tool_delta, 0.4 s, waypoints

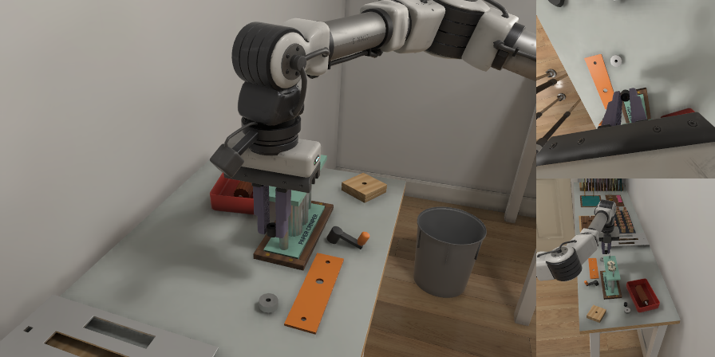R -1 349 493, 0 100 0, -93 0 37, 15. Base. Camera 451, -1 49 87, 100 2 0

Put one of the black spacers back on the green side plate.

R441508438500500500485 B500500500
